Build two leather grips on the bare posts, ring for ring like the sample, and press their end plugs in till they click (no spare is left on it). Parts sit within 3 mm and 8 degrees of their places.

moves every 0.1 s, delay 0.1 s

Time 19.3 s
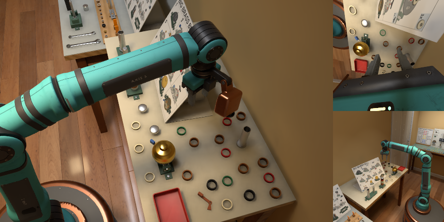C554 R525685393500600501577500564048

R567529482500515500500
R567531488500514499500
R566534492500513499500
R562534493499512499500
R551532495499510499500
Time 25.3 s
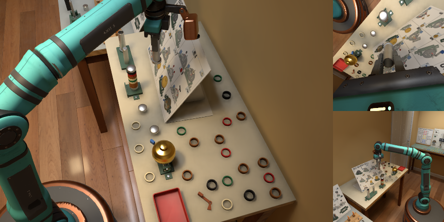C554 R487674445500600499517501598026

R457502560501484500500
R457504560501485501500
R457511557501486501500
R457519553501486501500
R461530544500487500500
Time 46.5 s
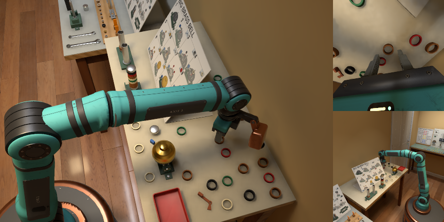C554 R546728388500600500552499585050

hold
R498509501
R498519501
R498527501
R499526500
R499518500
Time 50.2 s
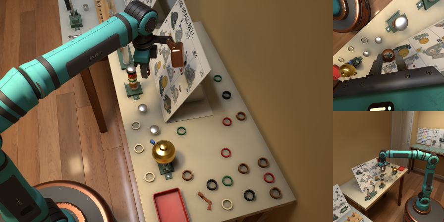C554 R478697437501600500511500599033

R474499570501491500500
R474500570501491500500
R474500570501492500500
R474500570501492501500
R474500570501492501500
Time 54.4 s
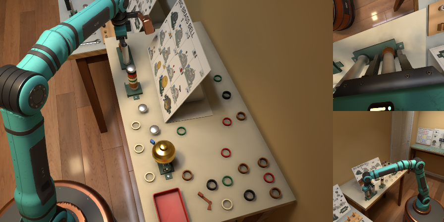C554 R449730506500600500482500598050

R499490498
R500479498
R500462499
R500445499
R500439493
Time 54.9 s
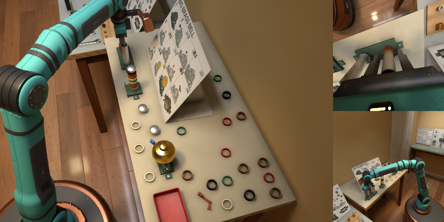C554 R449725506500600500483500598050

R501441484
R502453468
R503468450
R504482435
R504491428
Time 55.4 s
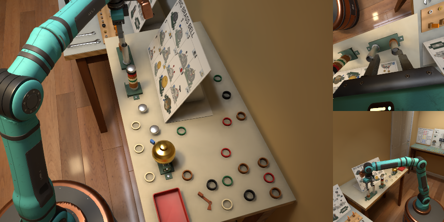C554 R449705498500600500482500598050

R504496425
R504498425
R505499425
R505499425
R506499425
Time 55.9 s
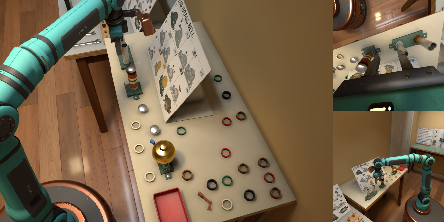C554 R451703470500600501483499598050

R508499425
R511501425
R514505427
R518511429
R521519433
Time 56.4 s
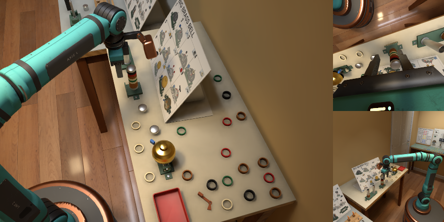C554 R454704441500600501483499598050

R523527436
R525533439
R525538443
R524542447
R520543457
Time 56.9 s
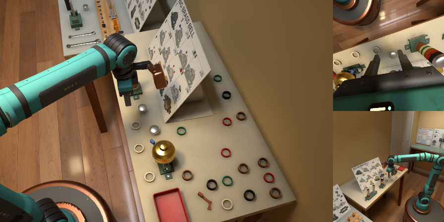C554 R463714416499600501483499598050

R514539470
R508530483
hold
R501507497
hold
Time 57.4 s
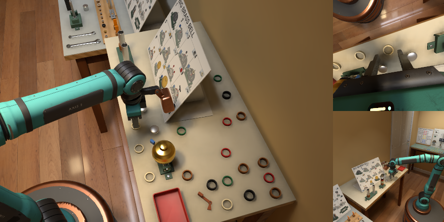C554 R468729404500600501482499598050

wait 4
R499500500
hold
hold
R499508501
R499516501
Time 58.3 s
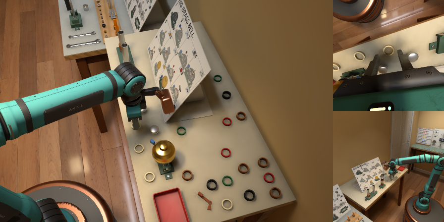C554 R468730404500600500482500598050

R499523501
R499523500
R499516499
hold
hold
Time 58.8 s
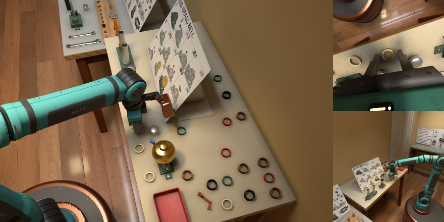C554 R468737404500600500482500598050

R500500500500500500460
R500499500500500500460
R500499500500500500460
R499499499500500500466
R499497500
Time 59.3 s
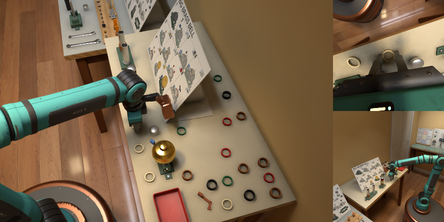C554 R468738404500600500482500598034

R498487503
R498474508
R495458518
R493448528
R491443538
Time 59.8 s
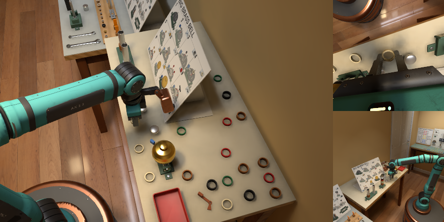C554 R467730407500600500482500598034

R490442543
R490443546
R489444549
R488450554
R487457559
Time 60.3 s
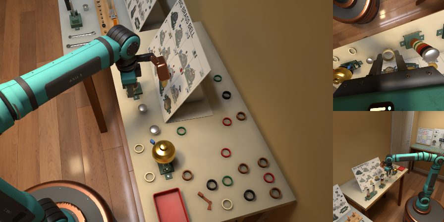C554 R464707425500600500482500598034

R486468564
R485477568
R484487570
R484493572
R484497572
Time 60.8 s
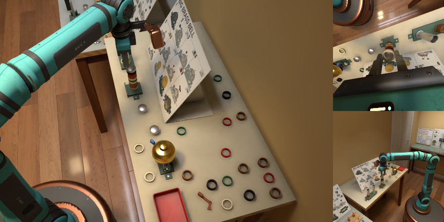C554 R459697451500600500482500598034

R484499573
R484500572
R484500572
R485502572
R485505571
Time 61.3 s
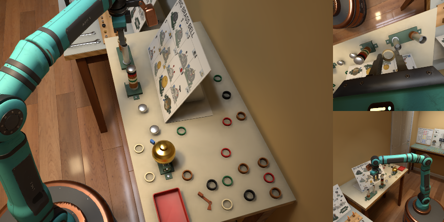C554 R454696480500600500482501598034

R486511566
R487517558
R491521541
R494522526
R497516511
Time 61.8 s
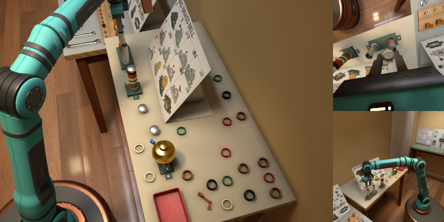C554 R449702504500600499482501598034

hold
hold
hold
R500499499
hold
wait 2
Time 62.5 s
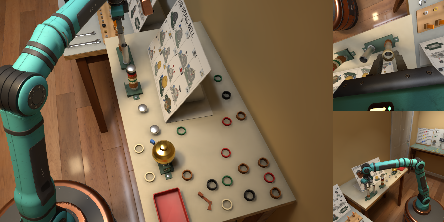C554 R449706506500600500482500598034

R500498498
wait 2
R500504498
R500510498
R500516498
R500520499
R500530499
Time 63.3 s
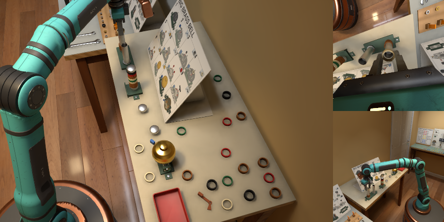C554 R449709506500600500482500598034

R500539499
R500541499
R500534498
R500521498
R499510498
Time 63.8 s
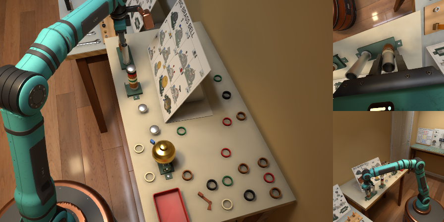C554 R449724506500600500482500598034

hold
hold
R500499499
hold
R500499499500500500517
hold
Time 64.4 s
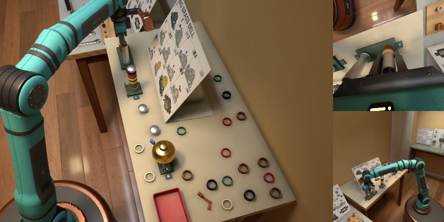C554 R449725506500600500482500598034

hold
hold
R500491499
R500479499
R500461498
R500445498
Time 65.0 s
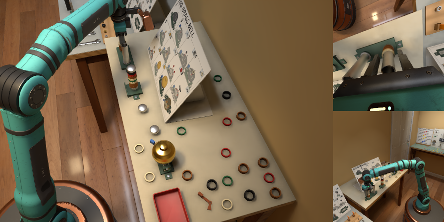C554 R449724506500600500483500598051

R504438491
R511441480
R520453464
R526467449
R529480438
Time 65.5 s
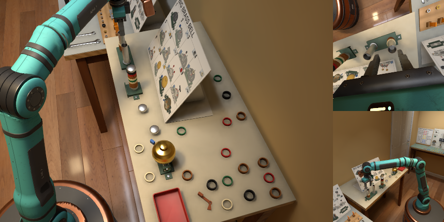C554 R451703501500600500482500598051

R529489433
R528494430
R528497429
R527498428
R527499428
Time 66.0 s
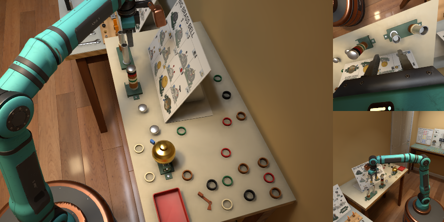C554 R463698476499600500482500598051

R527499428
R527499429
R527499429
R527499429
R527499428
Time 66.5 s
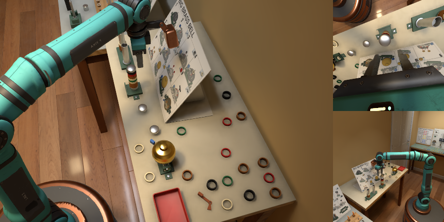C554 R473698448499600501482499598051

R527498428
R526499428
R526499429
R527499429
R527499429
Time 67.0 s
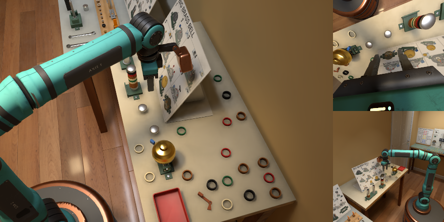C554 R483698420499600501483499598051

R528500429
R529500430
R532503432
R537507435
R543512440
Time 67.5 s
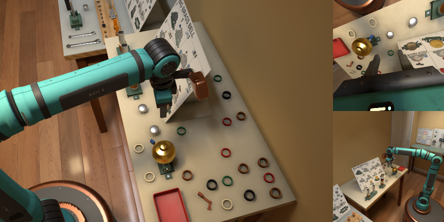C554 R494699393499600501483499598051

R549516446
R554520452
R556523456
R558525459
R559526461
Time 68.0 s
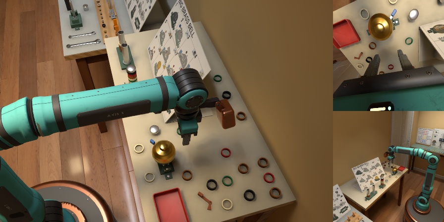C554 R513705371499600501482499598051

R560527462
R560528462
R557530463
R554534465
R544536472
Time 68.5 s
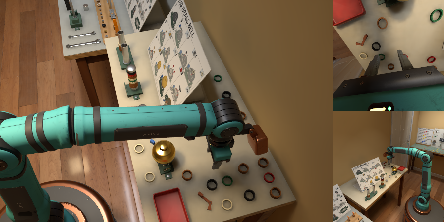C554 R536716356499600501483499598051

R532535480
R518527489
R508516495
hold
hold
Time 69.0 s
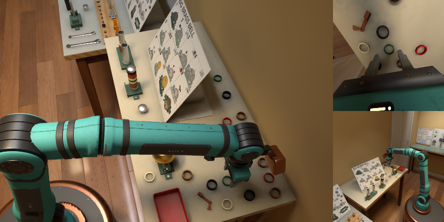C554 R548728348499600500483500598051

hold
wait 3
R498499502
hold
hold
R498498501
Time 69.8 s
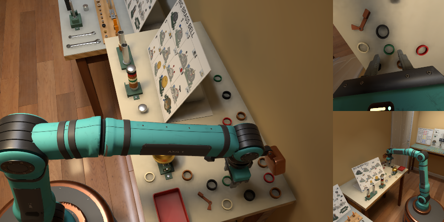C554 R549729348500600500482500598051

hold
hold
R498507500
R498516500
R498523500
R498523501
